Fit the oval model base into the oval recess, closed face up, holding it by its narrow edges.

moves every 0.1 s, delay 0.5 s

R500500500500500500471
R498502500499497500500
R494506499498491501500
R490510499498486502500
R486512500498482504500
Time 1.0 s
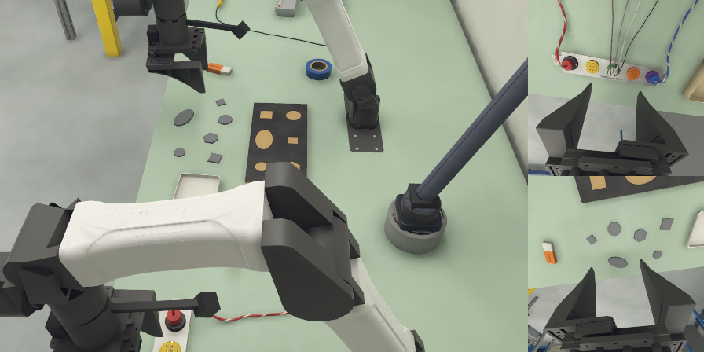C547 R466661469504600500496500400075 L460663321502600500496500400075

R485514499497480504500
R485515499497479504500
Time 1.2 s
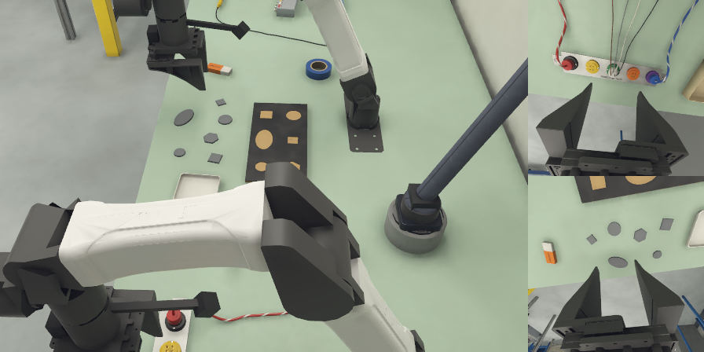C547 R466661469504600500496500400059 L460663321502600500496500400075

R486516499497480503500
R488517500497480503500
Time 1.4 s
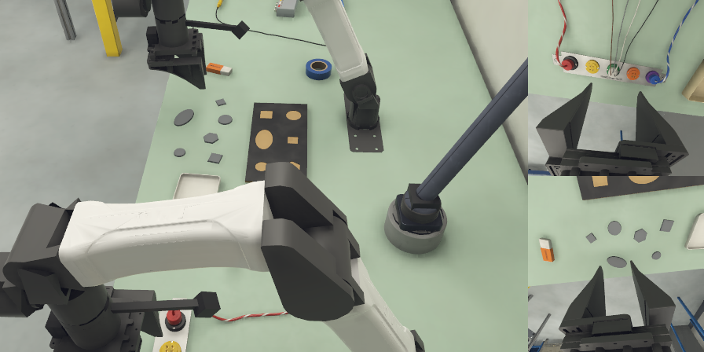C547 R465662469503600498503498400046 L460663321502600500496500400075

R489518500497479503500
R490519499497479504500
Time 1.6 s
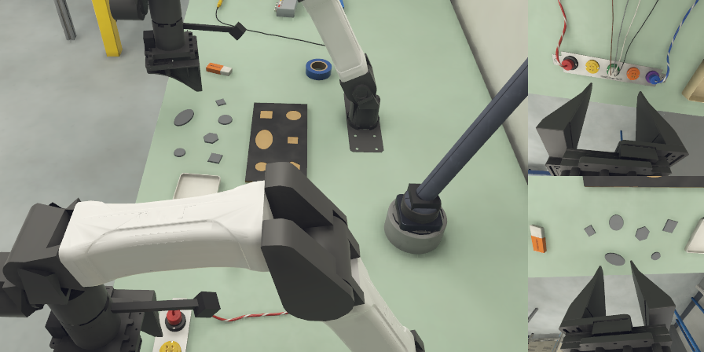C547 R462664469500600497515497401046 L460663321502600500496500400075

R490519499497480504500
R492520500497480503500
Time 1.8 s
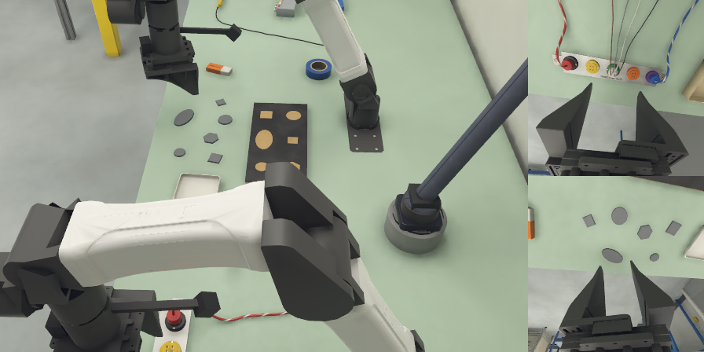C547 R459666469498600495528496404046 L460663321502600500496500400075

R493518501497480504500
R494516500497480505500
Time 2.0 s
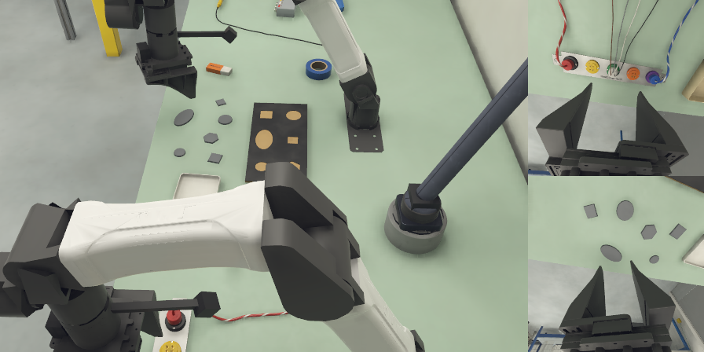C547 R457669469496600493540495408046 L460663321502600500496500400075

R496514500497480505500
R498511501497480505500
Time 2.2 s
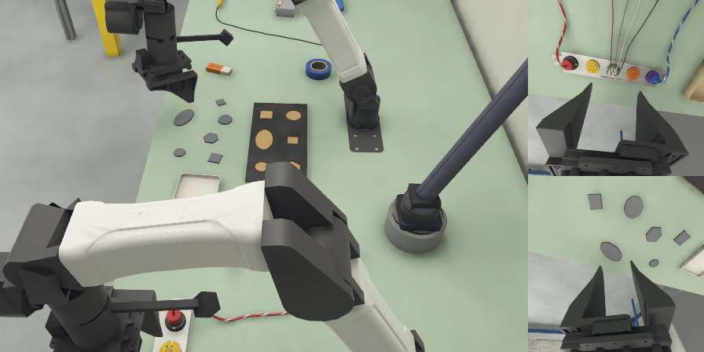C547 R455671469495600492549495413046 L460663321502600500496500400075

R498507501497483505500
R498504500498487504500
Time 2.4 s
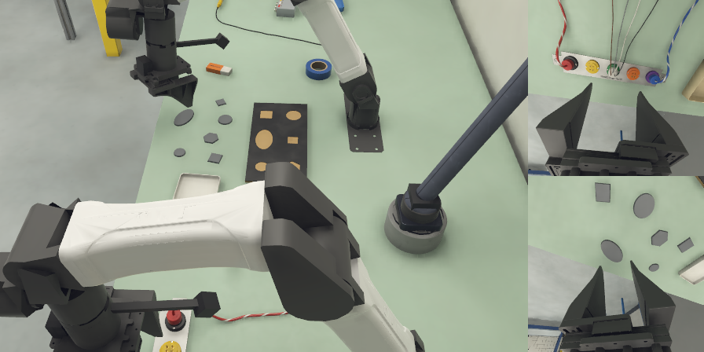C547 R453675470493599489562495422046 L460663321502600500496500400075

R499501499499492503500
R500500500
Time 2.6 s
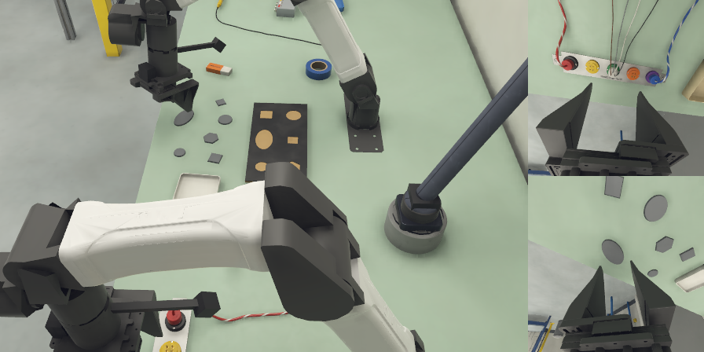C547 R452679470492599486572496431046 L460663321502600500496500400075

hold
hold
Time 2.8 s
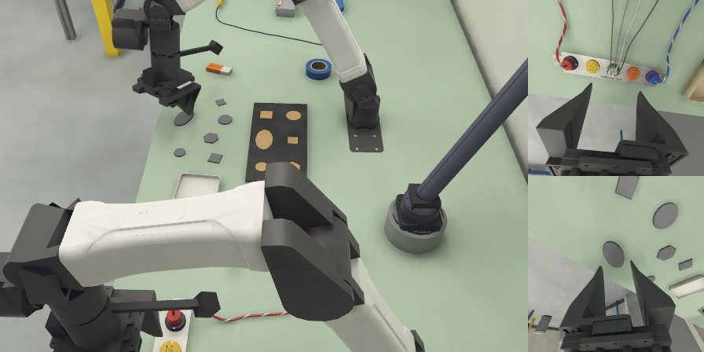C547 R452681470492598484578496438046 L460663321502600500496500400075

hold
R500505499499499500500
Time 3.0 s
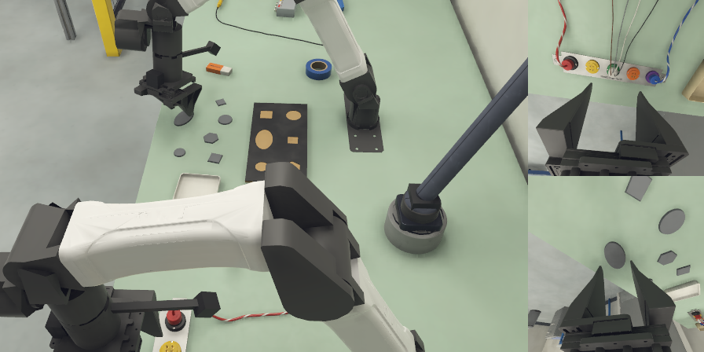C547 R452682470491598481584497446046 L460663321502600500496500400075

R501512497499498499500
R501515497499498499500
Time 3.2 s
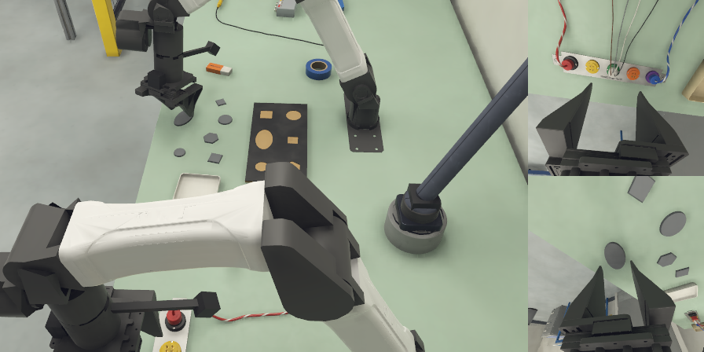C547 R452682470491598481586498448046 L460663321502600500496500400075

R501515500
R501512499499499500500
R501509498
hold
